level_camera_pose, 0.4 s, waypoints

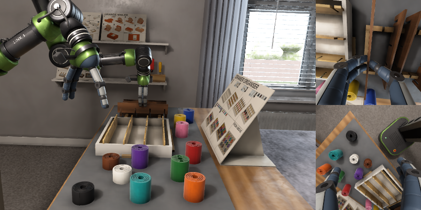R -193 172 738, 0 100 0, -82 0 57, 126, tips 0 -75 146, 12 74 147, -12 74 147. L -60 311 1279, 0 100 -4, 1 4 100, 0, tips 0 8 145, 12 -8 146, -12 -8 147. Base. Camera 415, 1 24 97, 100 -4 0
R452543434500600500418500557126t500500500i500500500m500500500 L485578570500600496501504600000t500500500i500500500m500500500 B500500500

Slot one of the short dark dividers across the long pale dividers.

R452543435 L485568550501600495500505600000t500480489i500516493m500518492
